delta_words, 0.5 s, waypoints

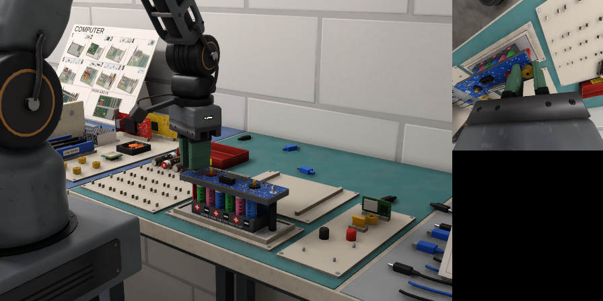R -58 314 982, 0 100 -1, -54 0 84, 21. Base. Camera 1213, 0 29 96, 100 1 0

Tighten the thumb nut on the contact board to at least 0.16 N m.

R right 0 cw 55 close 20 B500500500
